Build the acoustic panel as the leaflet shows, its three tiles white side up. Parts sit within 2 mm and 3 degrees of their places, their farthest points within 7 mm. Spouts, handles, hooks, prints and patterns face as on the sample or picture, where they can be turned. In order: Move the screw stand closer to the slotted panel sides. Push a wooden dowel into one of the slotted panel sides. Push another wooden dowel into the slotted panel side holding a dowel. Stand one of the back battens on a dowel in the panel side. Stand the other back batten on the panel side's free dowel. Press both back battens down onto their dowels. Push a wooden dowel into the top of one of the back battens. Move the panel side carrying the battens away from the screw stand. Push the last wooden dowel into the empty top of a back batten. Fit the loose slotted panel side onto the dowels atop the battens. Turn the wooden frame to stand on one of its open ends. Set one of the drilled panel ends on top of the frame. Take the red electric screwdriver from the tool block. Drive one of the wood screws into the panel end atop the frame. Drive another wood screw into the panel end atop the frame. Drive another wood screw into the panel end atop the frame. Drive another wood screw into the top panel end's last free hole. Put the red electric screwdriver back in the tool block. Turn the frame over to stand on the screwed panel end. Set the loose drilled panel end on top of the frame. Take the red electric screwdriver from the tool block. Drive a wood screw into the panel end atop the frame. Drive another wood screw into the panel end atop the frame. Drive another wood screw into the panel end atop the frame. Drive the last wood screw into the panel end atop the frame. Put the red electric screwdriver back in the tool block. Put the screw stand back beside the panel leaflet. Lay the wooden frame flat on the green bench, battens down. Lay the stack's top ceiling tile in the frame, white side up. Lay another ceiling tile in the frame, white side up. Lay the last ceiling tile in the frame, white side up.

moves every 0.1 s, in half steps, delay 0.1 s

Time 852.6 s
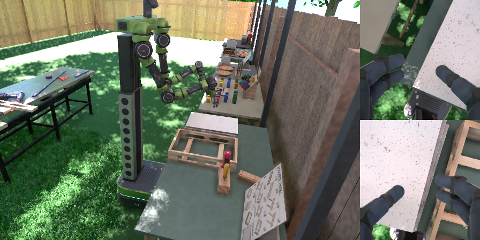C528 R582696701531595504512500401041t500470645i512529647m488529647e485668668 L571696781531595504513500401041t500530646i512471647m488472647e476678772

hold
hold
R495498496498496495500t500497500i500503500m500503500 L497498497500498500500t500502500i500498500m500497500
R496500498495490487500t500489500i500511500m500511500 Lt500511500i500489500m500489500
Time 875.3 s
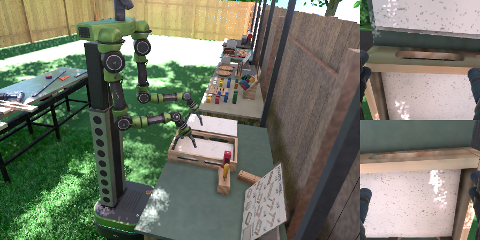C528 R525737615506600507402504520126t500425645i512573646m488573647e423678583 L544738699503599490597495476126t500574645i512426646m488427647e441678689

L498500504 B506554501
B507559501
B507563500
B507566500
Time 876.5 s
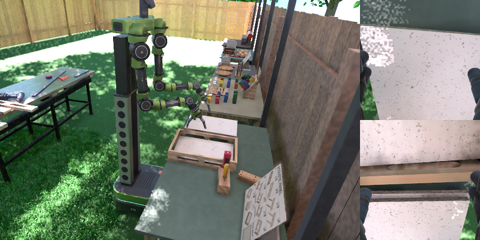C528 R548737683505600506402504519126t500425645i512573646m488573647e447678653 L567738768503599489597495477126t500574645i512426646m488427647e464678758

B503531500
B502522500
B502513501
hold
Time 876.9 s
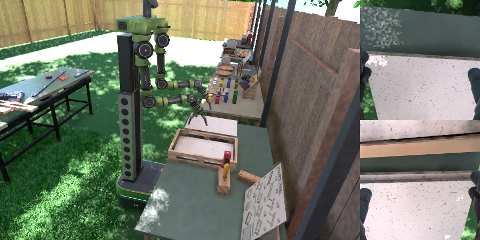C528 R552737693505600506402504519126t500425645i512573646m488573647e450678662 L570738778503599489597495477126t500574645i512426646m488427647e467678768

hold
hold
hold
hold
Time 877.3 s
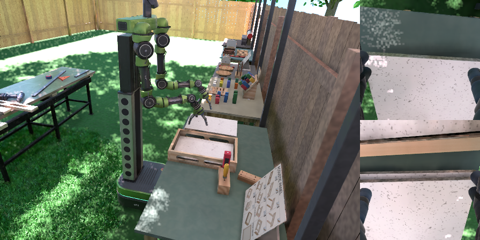C528 R551737692506600507402504519126t500425645i512573646m488573647e450678662 L570738777503599490597495477126t500574645i512426646m488427647e467678768

hold
hold
hold
hold
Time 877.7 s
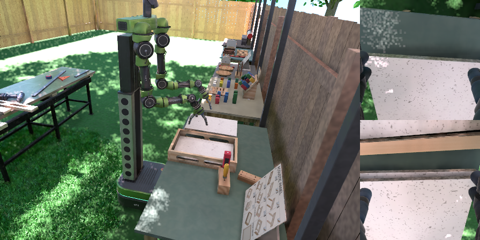C528 R552737693505600506402504519126t500425645i512573646m488573647e450678662 L570738778503599489597495477126t500574645i512426646m488427647e467678768

hold
R486506503501496503500 L489504506501504503500
R475518507503490503500 L478514517502510505500
R466538514504488506500 L470532526504514506500
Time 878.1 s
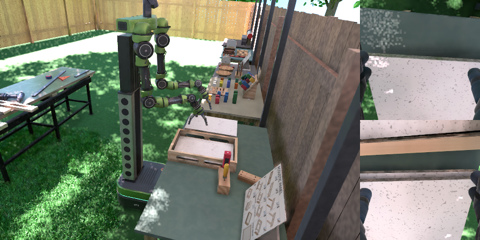C528 R550738693505600507402503518126t500425645i512573646m488573647e450678662 L569738778502599490597496475126t500574645i512426646m488427647e467678768

R462554514504486506500 L464548529503514508500
R469560511 L471554523504510506500
R478552506 L481550514
R488536502 L491534507
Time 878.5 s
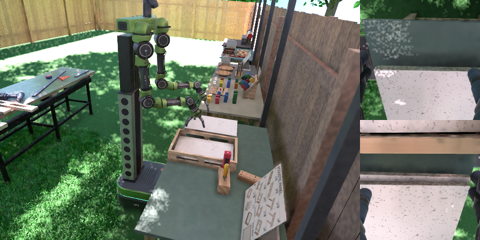C528 R546746695501600509401500512126t500425645i512573646m488573647e448678661 L565746782498600492595500469126t500574645i512426646m488427647e467678768

L495518502500502500500
R497508501500498500500
hold
hold
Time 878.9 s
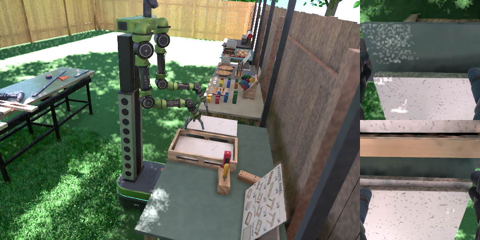C528 R545749695501600509401500511126t500425645i512573646m488573647e448678661 L564748782497600492595500469126t500574645i512426646m488427647e467678768

R498498499
R496500498 L498502499
R491514496500502500500 L495514491500502500500
R485530494500504500500 L493530484
R484546496 L492544482500504500500
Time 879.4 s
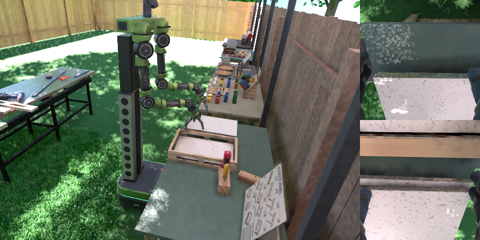C528 R545749695501600509401500511126t500425645i512573646m488573647e447678661 L564749782497600492595500468126t500574645i512426646m488427647e467678768

R487550499500504500500 L492552482
R492538508 L492540482
R499522517 L493526480
R502508520 L492510477
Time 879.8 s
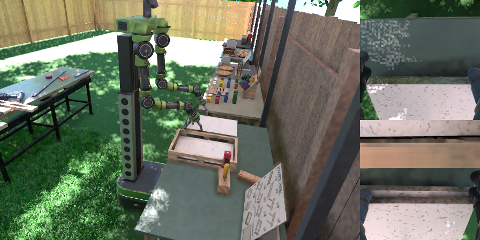C528 R543757695501600508401500513126t500425645i512573646m488573647e448678662 L563757779497600492594500467126t500574645i512426646m488427647e468678768

R503502523 L491504475
R503500523 L491500475
R503500523t500500501 L493498475
R504498521 L492498477
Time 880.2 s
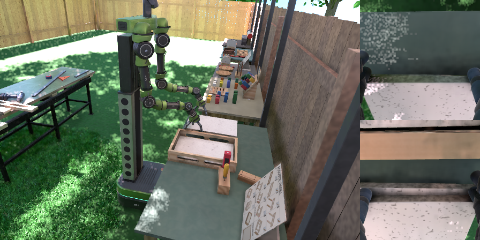C528 R544757698501600508401500515126t500425645i512573646m488574647e450678663 L563757777498600492595500468126t500574645i512426646m488427647e466678768

Rt500501501
R505498519504494500500 Lt500502500
L491500481
Rt500501500 L491500481
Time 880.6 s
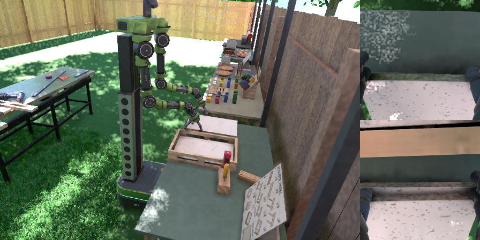C528 R544757698501600507401500516126t500425646i512573646m488574647e450678663 L563757776498600493595500470126t500573646i512426646m488426646e466678767

R504498517m500499500 Lt500503499
R504496517 L491498481
R504480517 L491482481t500504498
R504460517503492497500 L491464481496506500500m500501500
R504434517 L491438481496506498500
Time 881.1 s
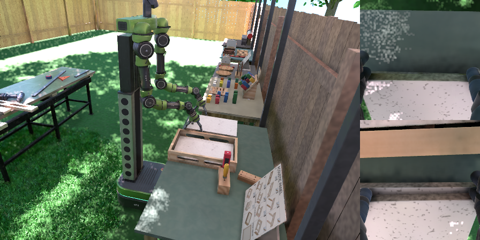C528 R544756698501600507401500516126t500426646i512573646m488574646e449678663 L563755776498600493595500470126t500573647i512426646m488426646e465678767

R503412519502492494500t500501500 L491418481495506496500t500505498m500502501
R503402519503492493500m500497501 L490408483496506494500t500506497
R503404519504492491500t500499499 L490410483494506493500m500503502
R505416519m500496502 L492424484t500507497m500504502
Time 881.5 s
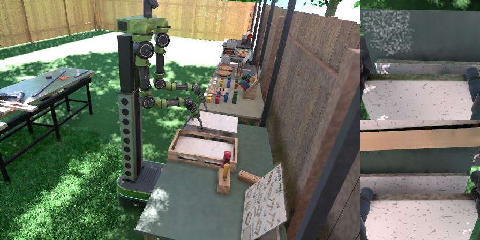C528 R543744698503600506401501517126t500427646i512573646m488576645e447678661 L563743776500600494595498469126t500572646i512426646m488425646e462678767

R505432519503492493500m500495502 L492440484t500508497
R506452518t500498500 L492460482
Rm500495502 Lt500507496m500503501
Rm500495502 Lm500503501
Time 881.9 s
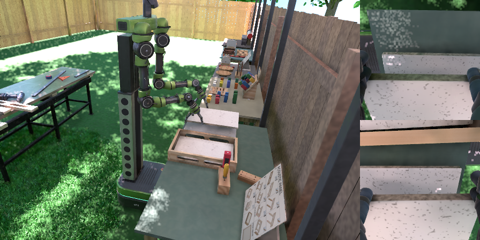C528 R544737698504600506401503516126t500426646i512573646m488574646e446678661 L563736776500600493595497469126t500574646i512426646m488427647e461678766

hold
Rm500495502
hold
Lt500506498
Rt500499499 Lm500502500 B499495500
Rm500495502 B498486500
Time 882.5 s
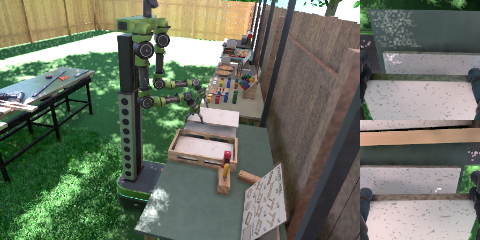C528 R544736698504600506401503516126t500426646i512573646m488574646e445678660 L563736776500600493595498469126t500575645i512426646m488427647e461678766

L492498482495506496500m500501500 B497474500
B497464500
B495454499
Lm500500501 B494446499
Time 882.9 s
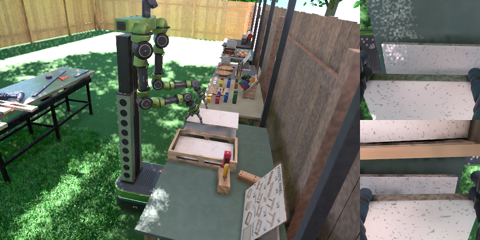C528 R540736688504600506401503516126t500425645i512573646m488574647e441678648 L559736766501600493595497469126t500575645i512426646m488428647e456678753

Rt500499500 B493439499
B493434500
L493498484 B492431500
B492429500
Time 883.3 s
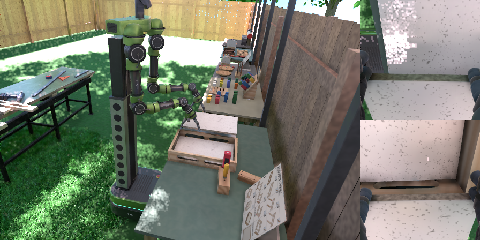C528 R532736663504600506401503516126t500425645i512573646m488573647e432678623 L551736741501600493595497469126t500575646i512426646m488427647e448678728

B492428499
Lm500500499 B492429499
B493432500
B493437500
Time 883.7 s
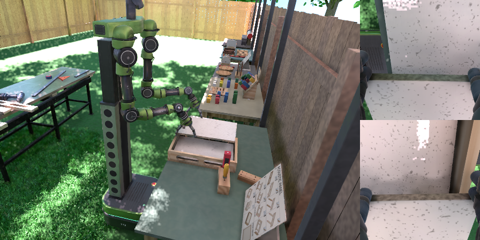C528 R522736635504600506401503517126t500425646i512573646m488573647e423678595 L542736713501600493595497469126t500575646i512426646m488427647e439678700

Lm500499500 B494443500
Lt500505497 B494451499
B496459500
Rt500500499 B497469500
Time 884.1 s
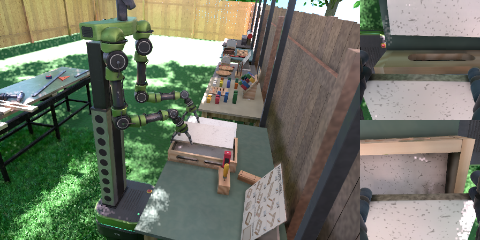C528 R515736613504600506401503517126t500425646i512573646m488574647e416678575 L534735691501600493595497469126t500574645i512426646m488426647e432678680

B498479500
Lt500506498 B499490499
Rt500499500
hold
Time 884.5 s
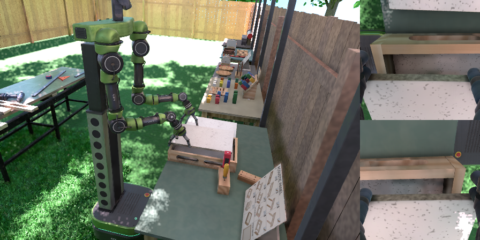C528 R512736605504600506401503517126t500425645i512573646m488574647e415678570 L532735683501600493595497469126t500574645i512426646m488426647e430678675

Lt500506497
hold
Rm500494501 Lt500507497
hold
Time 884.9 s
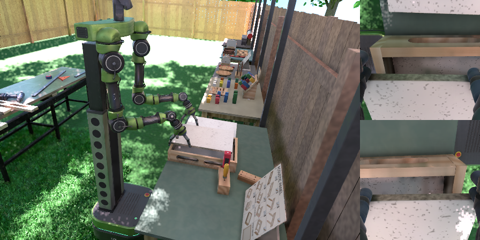C528 R513736607504600506401503517126t500425645i512573646m488574647e415678570 L532736685501600493595497469126t500574646i512426646m488426647e430678675

hold
Rm500495502
hold
hold
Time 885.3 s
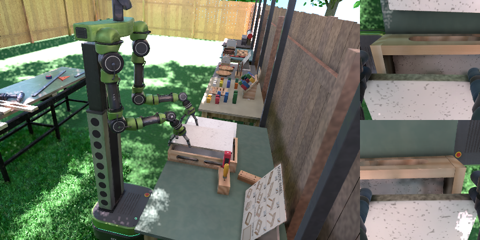C528 R513736606504600506401503517126t500425645i512573646m488573646e414678570 L532736684501600493595497469126t500574646i512426646m488427647e430678675

hold
hold
R508492518504492500500 L495498481497506503500
R514492519507490505500 L497500481498506506500
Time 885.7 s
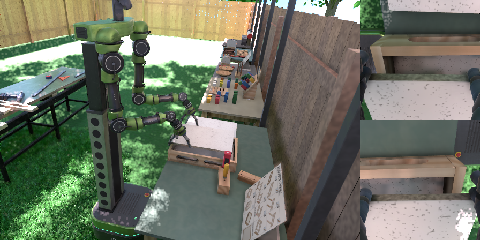C528 R513736606504600506401503517126t500425645i512573646m488573646e415678570 L532736684501600493595497469126t500575646i512426646m488427647e431678675

R520494519507490509500t500500501 L501504483497504512500
R525496519508490512500 L502506484498504514500
R524498516507490514500m500495502 L505508483498504516500t500507496
R521500517508492516500m500495503 L506508481499504517500
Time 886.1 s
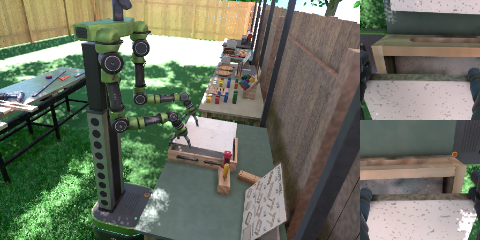C528 R515737606497600507401496516126t500425646i512573646m488573646e420678572 L533737685494600494595504470126t500574646i512426646m488427647e435678676

R517500516508492516500t500500499 L504510480499506517500
R517502516509492515500 L502510479499506517500
R520504515508492512500 L507512479497506514500
R523508514508494508500t500500499m500494502 L509516478496506509500
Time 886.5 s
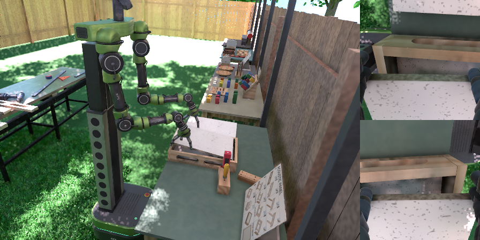C528 R516739606487599509402486515126t500425646i512573646m488574647e426677574 L535738685484599497595514471126t500575645i512426646m488427647e442678677

R524510514507494503500 L512516477496506505500m500499499
R523510514 L512516477
R523508514m500494501 L509514478t500506498m500498499
R520506515 L507512477
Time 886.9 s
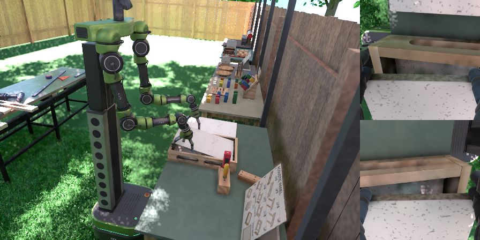C528 R519741605483598511403481515126t500425645i512573646m488573647e430677575 L537741684480598497594519471126t500575645i512426646m488428647e446678678

L503508477t500505498
R513496516t500501501 L499504480
Rm500495502
hold
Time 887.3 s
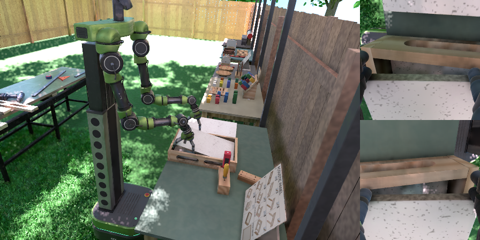C528 R521743605483598511403481515126t500425645i512573646m488573646e431676575 L539743683480598497594519471126t500575646i512426646m488427646e448678678

Lm500498499
hold
Lm500498500
hold
R506492518504494495500 L492498482493506497500m500498500
R506494518 L492502482
R506498518t500499500m500493503 L494504482
R504498517504496495500 L494504482495502496500
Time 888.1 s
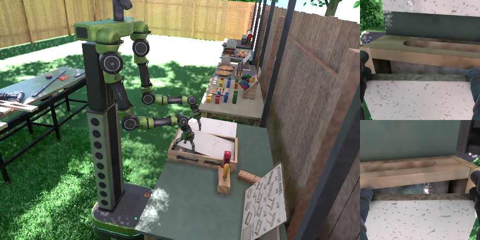C528 R521743605483598510403482515126t500426646i512573646m488574646e431676575 L539743683480598497594518471126t500575646i512426646m488426647e448678678

R505496515504500495500 L495502485495500496500
R504492512504504495500 L495500487497496497500
R502492510502506494500 L494498489497494497500
R501492507500508494500m500494502 L492498492498492495500
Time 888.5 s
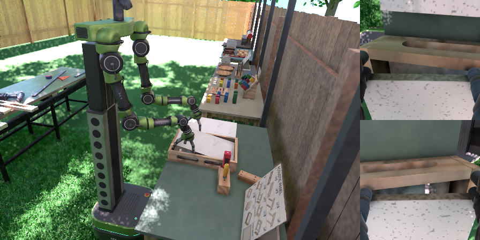C528 R521744605484598511403482515126t500425646i512573646m488573647e431676575 L539744684481598497594518472126t500576645i512426646m488426647e447678678

R500496504499510491500 L493500495497490492500
R500498506499510487500 L493504495496490488500t500503498
R498502506499510482500 L493506495495492485500t500501499
R497506507498508480500 L491510496495492481500t500499500
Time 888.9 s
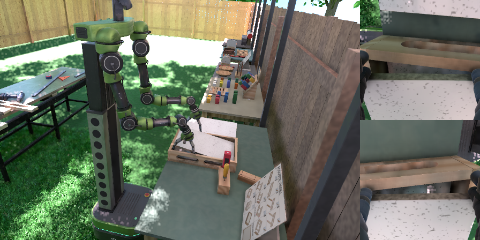C528 R521744605488599510402486517126t500425646i512573646m488573647e428677574 L539744684485599495595513473126t500580643i512426646m488425647e444678678

R495506507497508477500 L489510495494494478500t500496502m500500499
R495508507497506477500 L489510495492494477500t500496502
R495506507497506477500m500495501 L489510495493494480500t500496502m500501500
R497504507497506481500 L492508494494492482500
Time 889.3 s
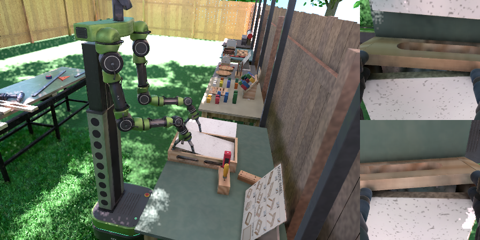C528 R520746605498600508402497517126t500425646i512573646m488573647e423678573 L538746684496600493596502473126t500576645i512426646m488425646e438678677

R497502507500506485500m500496501 L492506494496492488500m500501501
Lm500502500
L494500493497494497500m500503501
Rm500497501
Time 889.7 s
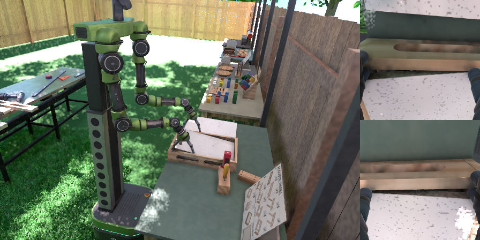C528 R520747605506600506402504517126t500425646i512573646m488572647e420678572 L538747684503600491596495474126t500575645i512426646m488425646e435678676

L496498494
Rm500498501
Lm500504501
Lm500504502
Rm500498501 L495498491
R501496503 Lm500504502
L494498489
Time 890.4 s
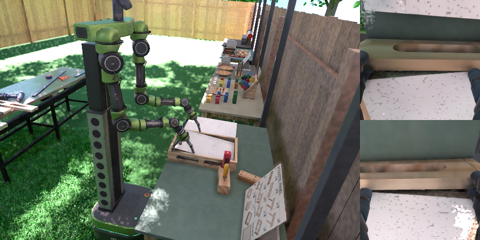C528 R520747605506600506402505517126t500425646i512573646m488573647e420678572 L538747684504600491596494473126t500575645i512426646m488425646e435678676

Rm500499501
Rm500499500
Lm500505501
hold
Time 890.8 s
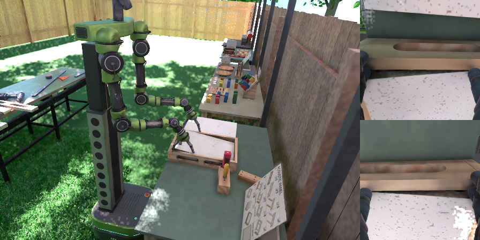C528 R520747604506600506402505517126t500425646i512573646m488573647e420678572 L537747684504600491596494473126t500575645i512426646m488427646e435678676

hold
Lm500504502
hold
R500494496 L497498501
R495494481m500499500 L501498513
R493492471 L503496523m500503501
R493490469 L506492528
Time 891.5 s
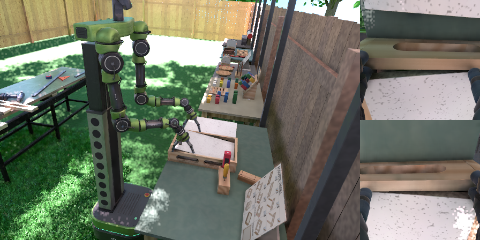C528 R520747603507600507402505518126t500425646i512573646m488572647e419678571 L538747684503599490596494474126t500575645i512426646m488428648e435678676

R494482478500504500500m500501500 L505484526m500501500
R496470490 L501470513m500498499
R498458499m500501500 L499458502m500497499
R500452506 L497450492m500497499
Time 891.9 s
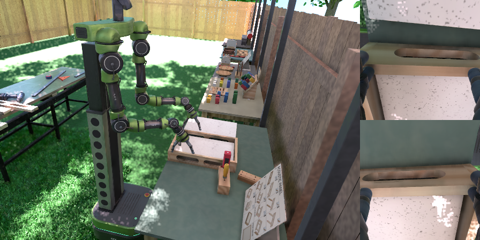C528 R519744600507600507402505520126t500425646i512573646m488573647e417678571 L538745688503599490597494476126t500575645i512426646m488429648e436678676

R499458508 L496456490
R500470506
hold
hold
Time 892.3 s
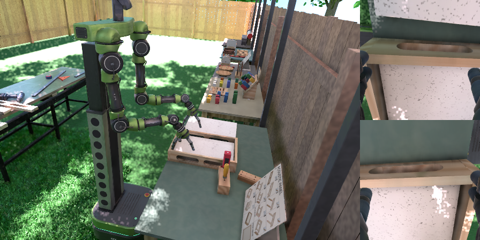C528 R519738601507600507402505520126t500425646i512573646m488573647e417678571 L538739687503599490597494476126t500575645i512426646m488427647e435678676

L498496499
hold
hold
R508498516499500502500 L496504498
R520500536497500503500 L497510497501502503500
